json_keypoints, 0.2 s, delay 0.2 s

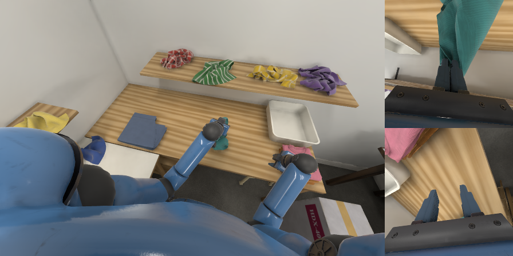R 462 -351 925, 41 0 -91, -86 34 -38, 43. L 570 -41 1020, 73 -24 -64, 31 95 0, 7. Base. Camera 100 18 1611, 56 14 -82, 24 -97 0
{"right": {"points": [413.3, -351.4, 1034.4, 489.1, -362.3, 936.8, 434.8, -340.5, 912.7]}, "left": {"points": [481.4, -13.1, 1096.4, 573.7, -28.7, 1020.1, 565.5, -54.1, 1020.0]}, "base": [0.0, 0.0, 0.000]}

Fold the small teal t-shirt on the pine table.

{"right": {"points": [413.4, -351.6, 1034.3, 489.2, -362.5, 936.7, 434.9, -340.6, 912.6]}, "left": {"points": [520.5, -14.3, 1060.2, 610.9, -30.2, 981.8, 602.9, -54.6, 981.8]}, "base": [0.1, 0.0, 0.000]}
